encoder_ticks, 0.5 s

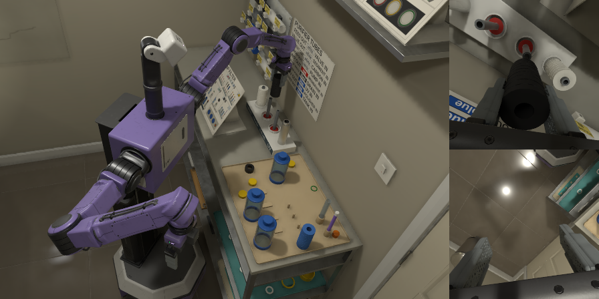R joints 169 78 43 108 -1 -156 95, 380 -409 400, 0 0 -100, 0 100 0, 94. L joints 157 32 -55 76 24 -77 24, 328 697 265, -1 0 -100, -90 44 0, 51. Torso joints 825. Base. Camera 649 -880 1366, -24 66 -72, 91 40 7
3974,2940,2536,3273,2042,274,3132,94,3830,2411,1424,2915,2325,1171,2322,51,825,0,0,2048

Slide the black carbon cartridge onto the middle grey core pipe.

3977,2941,2534,3273,2045,271,3134,94,3831,2353,1393,3006,2359,1222,2272,41,825,0,0,2048
